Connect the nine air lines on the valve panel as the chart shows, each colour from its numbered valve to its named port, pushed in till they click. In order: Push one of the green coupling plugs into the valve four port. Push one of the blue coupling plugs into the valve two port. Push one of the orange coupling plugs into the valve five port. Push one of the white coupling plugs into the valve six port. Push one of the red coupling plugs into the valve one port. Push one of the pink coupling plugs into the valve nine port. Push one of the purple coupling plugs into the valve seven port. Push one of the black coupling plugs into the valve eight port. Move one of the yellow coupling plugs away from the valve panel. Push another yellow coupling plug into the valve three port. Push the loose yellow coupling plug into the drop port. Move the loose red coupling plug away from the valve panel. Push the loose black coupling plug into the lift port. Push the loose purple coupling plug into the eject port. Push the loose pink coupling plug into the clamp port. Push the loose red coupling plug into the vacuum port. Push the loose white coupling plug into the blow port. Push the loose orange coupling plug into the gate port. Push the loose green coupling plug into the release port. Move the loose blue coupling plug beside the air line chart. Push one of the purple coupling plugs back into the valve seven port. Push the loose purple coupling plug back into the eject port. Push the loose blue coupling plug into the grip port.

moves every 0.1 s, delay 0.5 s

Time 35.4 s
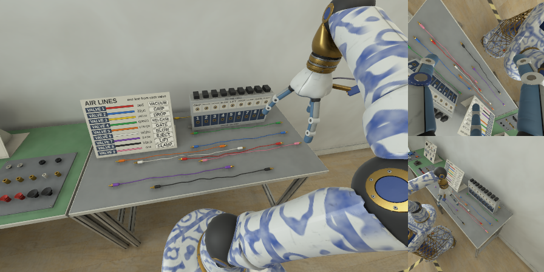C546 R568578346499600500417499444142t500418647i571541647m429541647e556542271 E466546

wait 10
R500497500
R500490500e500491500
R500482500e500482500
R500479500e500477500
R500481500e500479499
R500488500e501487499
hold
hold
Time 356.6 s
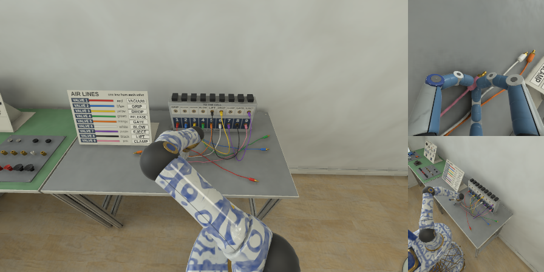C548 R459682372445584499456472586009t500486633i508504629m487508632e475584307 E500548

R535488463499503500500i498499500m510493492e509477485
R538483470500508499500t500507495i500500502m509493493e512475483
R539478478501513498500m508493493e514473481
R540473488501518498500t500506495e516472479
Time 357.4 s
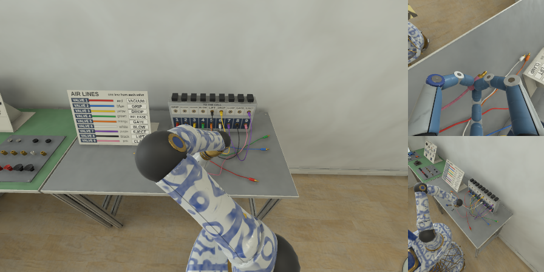C548 R484666351445583504463471588006t500487633i505502626m488509633e482563296 E500548

R540468502499524497500e501491474
R538469504500524497500e494499480
R537473508501525497500i502502504
R532480518504525499500
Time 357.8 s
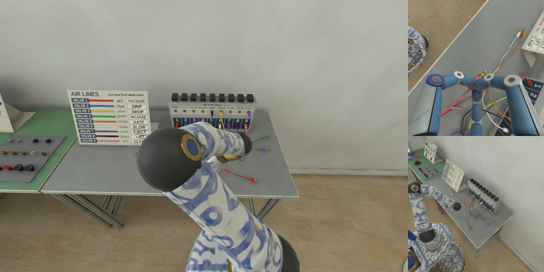C548 R501654348450584521489470595006t500487633i505503627m488509633e489552287 E500548

R526488528506525500500
R520496538508525502500
R515503546510525503500m506493494
R512506549511524504500t500505496
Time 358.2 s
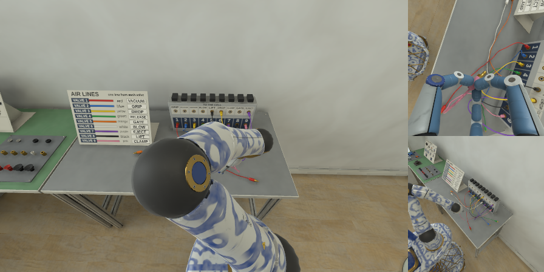C548 R518641349462585536521470593007t500487633i505503627m488509633e491547277 E500548

R512507550510522505500e492517528
R511508549510521505500e491521530
R510509549510520506500e491524530
R509511549509517505500e493526532
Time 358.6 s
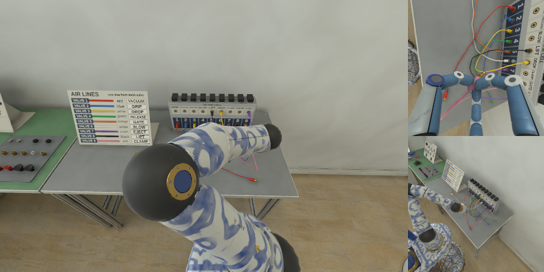C548 R529635360477582552552465578008t500487633i506504629m487508633e487550279 E500548

R508513548507513504500i500500501m507494494e495528533
R505516548505509503500e498528534
R503516544504505502500e502526532
R501512538e504521526
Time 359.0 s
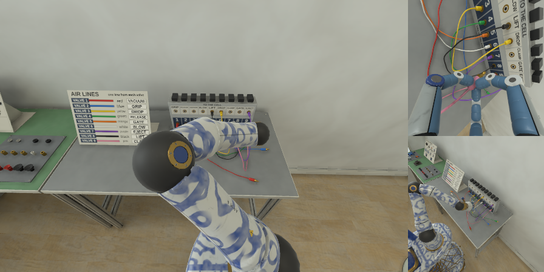C548 R535638381491573568576461553008t500487633i506504629m487508633e485556290 E500548

R501506529e505514518
R500502516
Ri500499500
Rt500505497i499499500m506496496
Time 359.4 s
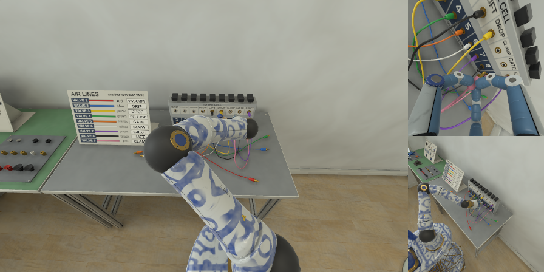C548 R538643401500566575587462533008t500487633i507504629m487508633e484567304 E500548

hold
hold
R498499508497500500500e511490503
R496497515494500500500e521482505
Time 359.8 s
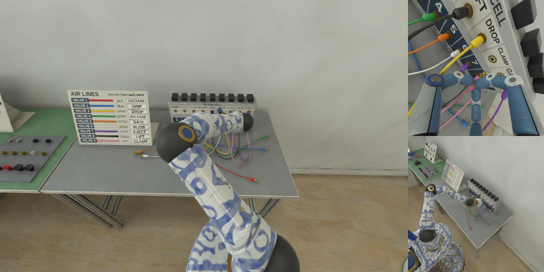C548 R539646413501565576587462531008t500487633i507504629m487508633e486573312 E500548

R497495518494501500500
R498496516496501500500t500506496m507495495
R499498514498500500500t500505497m506496496
R500499511500499500500i500499500
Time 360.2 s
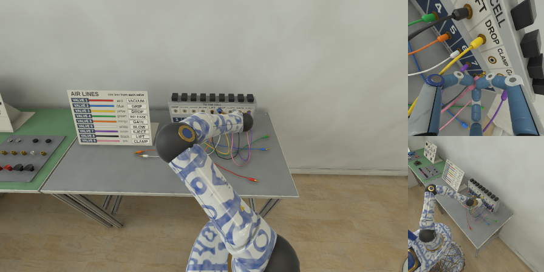C548 R539646413501565576587462531008t500487633i507504629m487508633e486573312 E500548

R500499508505500500500
R499498505510500500500
R500498505508500500500i499499501
R501499506504500500500t500506496i498499500m507495495e503500503
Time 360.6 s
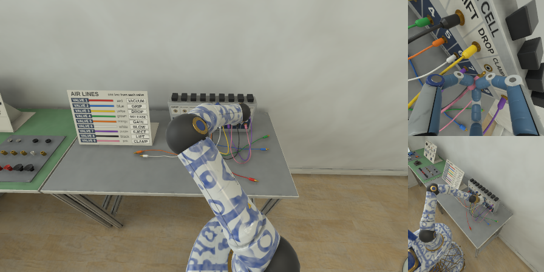C548 R538645420502570571588465533008t500487633i507504629m487508633e492568315 E500548

R501500506i498499499m508494494
Rm508495495
hold
hold
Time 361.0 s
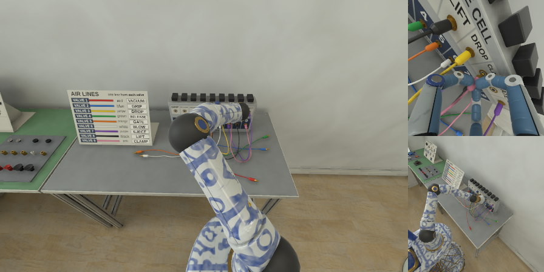C548 R537645423501566575587463531008t500487633i506504629m487508633e492570316 E500548

R500500502
R500500502501500500500t500508495i497499499m510494493
R500501502505500500500t500512492i493496496m515491489
R500501502510500500500t500513491i491495494m517490487
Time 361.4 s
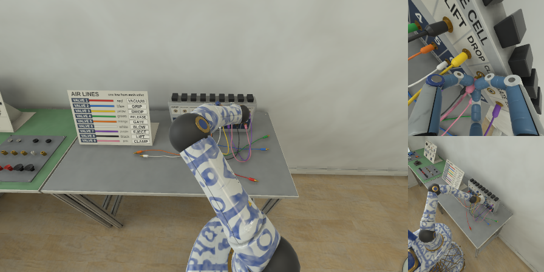C548 R538644424501563577587462530007t500487633i505503628m487508633e493570317 E500548

R501500503511500500500
R501499505508500499500t500514490
R501499506m517490486
R501499506502500500500
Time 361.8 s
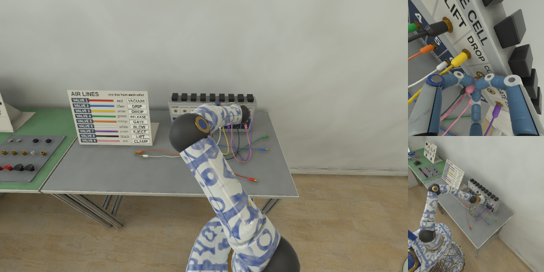C548 R538644424501563578587461529007t500487633i505503628m487508633e493570317 E500548

hold
hold
hold
R501499505506501500500
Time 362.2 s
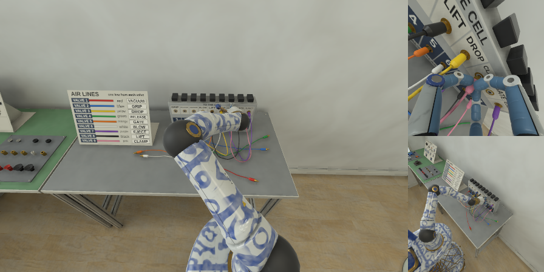C548 R538644425501553585587458525006t500487634i504502626m487508633e489575317 E500548

R501499505511501500500e485525502
R501498505512501499500
R501498506509500499500
R502498507
hold
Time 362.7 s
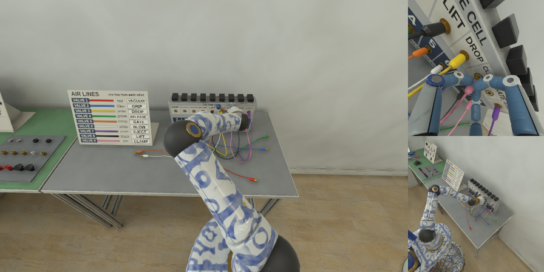C548 R538644426501553585587458525005t500487634i503502625m487508633e489576318 E500548

R501498507502501500500
hold
R501499506
hold
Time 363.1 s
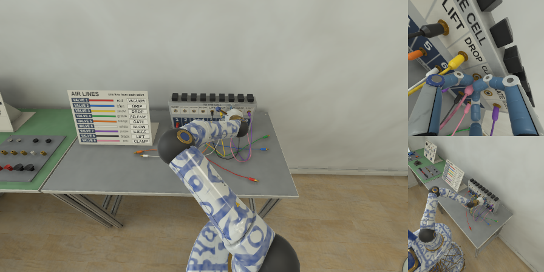C548 R538644426501542591587455520005t500486634i503501625m486507633e484583318 E500548

hold
hold
hold
Ri495497499
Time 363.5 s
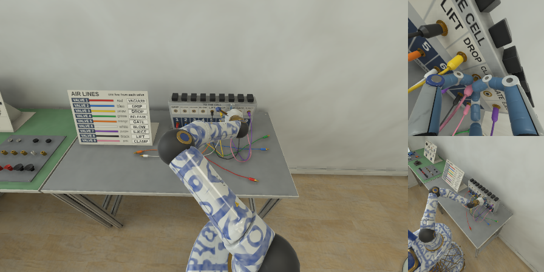C548 R538644426501541591587455519005t500486634i502501624m486507633e484584318 E500548

R501498504t500511492i499500502m514493490
R501498502t500502496i507505507m505498496
R501499499502500500500t500496498i513508509m499502499
R500502492506500500500t500496498i514508508m498502499
R499505484511501499500t500496499m496502500e481528494
R499506479514501499500t500497500i504502501m498501500e477536492
R499505480514500499500t500498500
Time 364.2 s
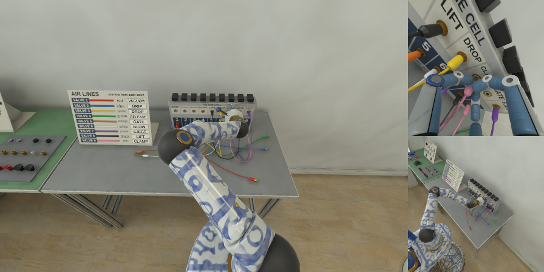C548 R538644426501541591587455519005t500486634i502501624m486507633e483584318 E500548

R501503487510500499500
Rt500501500
R500500499
hold
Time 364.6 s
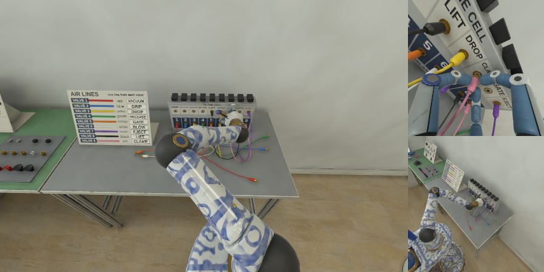C548 R538644423501534594587454515019t500482632i515509633m485509632e480589316 E500548

hold
hold
Rt500504500i495498499m504498500
Ri495498499
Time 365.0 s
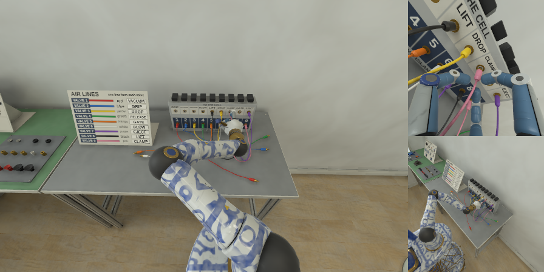C548 R538645418502521598587451509022t500481632i516509633m484509632e475598315 E500548

Rt500504500i496498500m504498500
Rt500504500i496498500m504497500
Rt500504500i496498500m504497500
Rt500504500i496497500m504497500
Rt500504500i496497500m505498500
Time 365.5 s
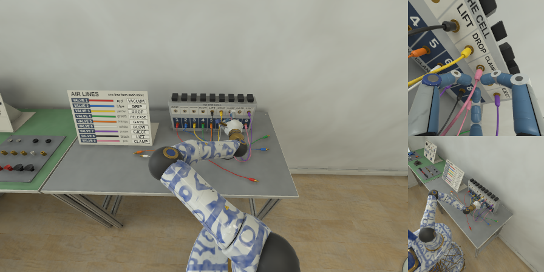C548 R537645417502520598587451509017t500484632i514508632m486508633e475598314 E500548

Rt500504500i496497500m505498500
Rt500504500i496498500m505497499
Rt500505500i495497500m501499499
Rt500500499i495497499
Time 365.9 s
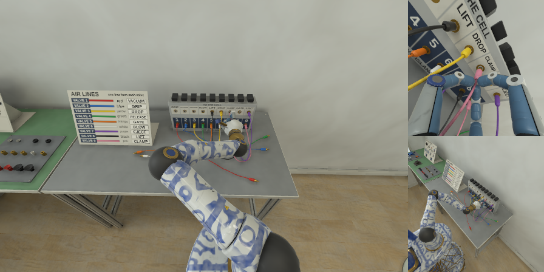C548 R537645417502520598587451509006t500489632i509506632m490505633e475598314 E500548

Rt500501499i498498498m503498498
Rt500510493i487492488m515491488
Rt500519485i478487475m525486475
Rt500524478i472484464m529483464
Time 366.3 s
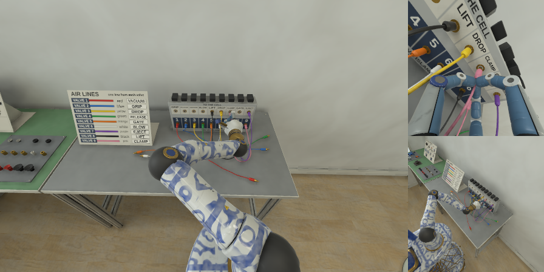C548 R537645417502520598587451509001t500491633i506504634m492505634e475598315 E500548

Rt500522479i473484465
Rt500522480i473484466m527483465
hold
R500500502
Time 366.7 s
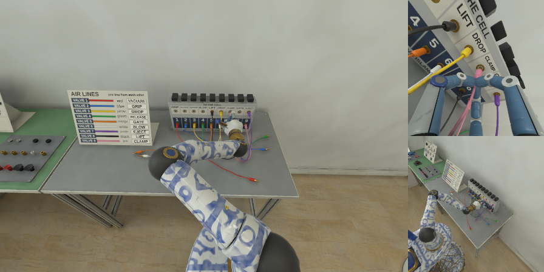C548 R537645417502520598587451509000t500492633i505503633m493504633e475598314 E500548

R500500505i473484466m528483466
R500500508
R500500510
R500500511
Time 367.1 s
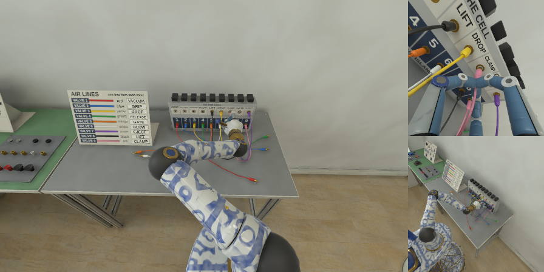C548 R538645417502520598587451508000t500494632i504503633m494504633e475598314 E500548

R499500513
R499500514e504503505
R499500516e503504505
R499501513
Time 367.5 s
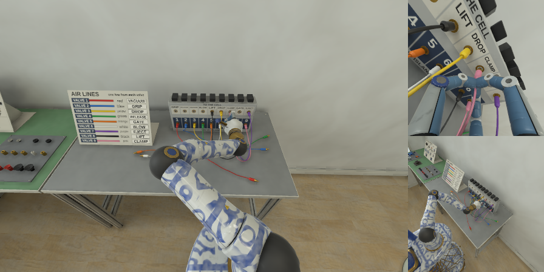C548 R538645419502520598587451508000t500494632i504503633m493504633e475598315 E500548

Ri473484467
Rt500521482
R500501511i473484468m528484468
hold
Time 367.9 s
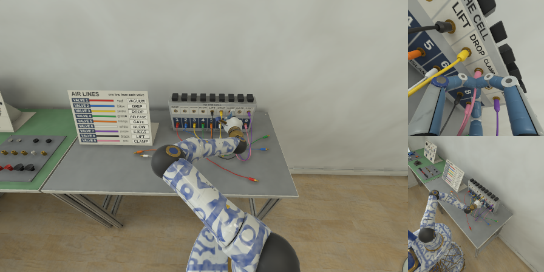C548 R538645422502520598587451509000t500494631i504503632m493504632e476598317 E500548

hold
hold
hold
hold
hold
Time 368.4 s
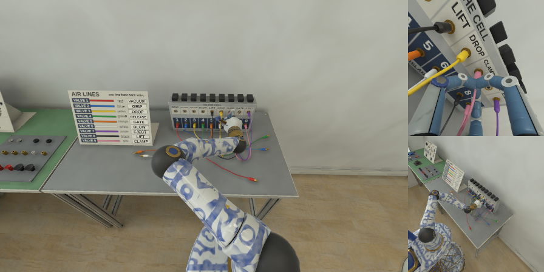C547 R538645422502520598587451508000t500494631i504503632m494504632e476599317 E500548

R500501507t500518484i476485472m525486473
R499501502t500506493i489493487m512493488
R499501500t500491501i507503498m495503499
R499500498t500486502i514508501m488507501
R500500498t500485504i515508502m487509503
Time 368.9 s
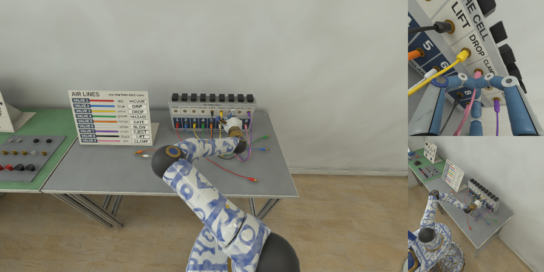C547 R538645422502520598587451508000t500494631i504503632m494504631e476599317 E500548

R500498495t500490502m489507503
R500490489t500497500i504502501m496502501e495494492
R499481482500501500500t500501500m500499500
R499474470499502502500i499499500m501499500
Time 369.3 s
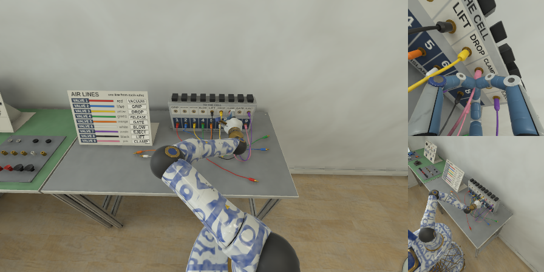C548 R537645420502520598587451508002t500490629i507504630m492504630e476598316 E500548

R500473460497504505500e492460468
R503485457492510510500e497454463
R504500460487515515500e505448462
R505510465485519518500e513448465
